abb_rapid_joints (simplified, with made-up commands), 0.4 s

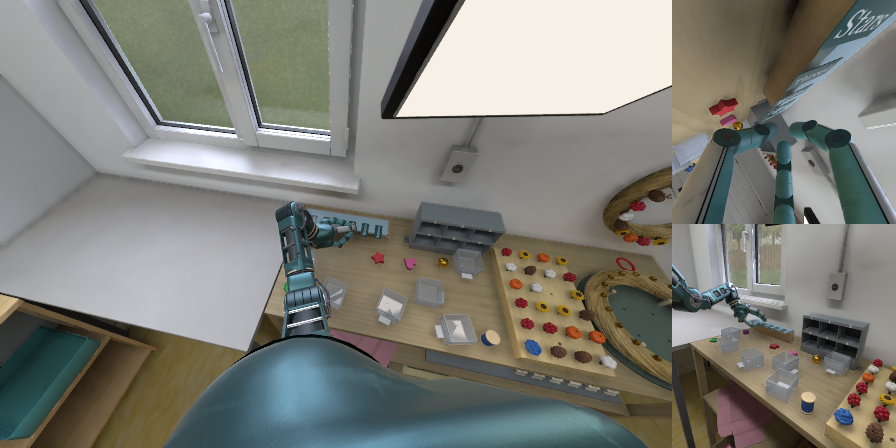R joints 6 32 70 -34 -109 51, 550 -237 111, 14 -91 -39, 48 -28 83, 17, tips 0 -17 152, 14 8 152, -14 8 152. Torso joints 676. Base. Camera 101 -25 765, 59 -21 -78, -33 -94 0
MoveAbsJ [5.7,32.1,69.9,-34.1,-108.6,50.5], v10, fine, tool0;
g_MoveTo 16.5;
Set_thumb [0.0,-17.1,152.5];
Set_index [14.1,8.1,152.3];
Set_middle [-14.1,8.1,152.2];
Set_torso [676.2];
Set_base [0.0,0.0,0.0];

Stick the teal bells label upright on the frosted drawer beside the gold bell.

MoveAbsJ [7.1,37.6,56.1,-31.7,-103.9,52.6], v150, fine, tool0;
g_MoveTo 37.4;
Set_thumb [0.0,-27.1,152.5];
Set_index [23.8,13.7,152.7];
Set_middle [-23.8,13.7,152.7];
Set_base [-0.2,0.0,0.0];
